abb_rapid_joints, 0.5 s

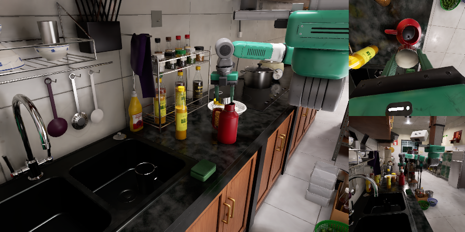R joints 95 93 -83 119 92 -99 -75, 325 -271 1065, -5 -11 -99, -99 -15 6, 52. Torso joints 161. Base. Camera 37 713 1416, 45 -80 -40, -88 -48 -1
MoveAbsJ [94.6,93.0,-83.3,118.9,91.5,-99.4,-74.8], vmax, fine, tool0;
g_MoveTo 52.2;
Set_torso [160.6];
Set_base [0.0,0.0,0.0];

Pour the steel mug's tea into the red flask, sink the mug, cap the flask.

MoveAbsJ [99.3,92.3,-83.4,119.0,87.1,-98.4,-100.4], vmax, fine, tool0;
g_MoveTo 42.4;
Set_base [-0.1,-0.2,0.0];
